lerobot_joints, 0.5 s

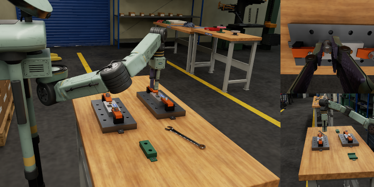R joints 55 108 -70 95 -69 107 -134, 703 -28 131, -1 0 -100, -2 100 0, 16. Torso joints 594. Base. Camera 232 -1141 540, 31 88 -35, 95 -32 3
{"j1.pos": 54.5, "j2.pos": 108.3, "j3.pos": -69.8, "j4.pos": 95.1, "j5.pos": -68.6, "j6.pos": 107.4, "j7.pos": -133.8, "grip.pos": 13, "t1.pos": 594.3, "forward.pos": 0.0, "left.pos": 0.0, "turn_left.pos": 0.0}

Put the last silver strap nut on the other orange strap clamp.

{"j1.pos": 54.0, "j2.pos": 106.9, "j3.pos": -73.9, "j4.pos": 86.6, "j5.pos": -73.6, "j6.pos": 106.5, "j7.pos": -158.3, "grip.pos": 0, "t1.pos": 594.0, "forward.pos": 0.0, "left.pos": 0.0, "turn_left.pos": 0.0}
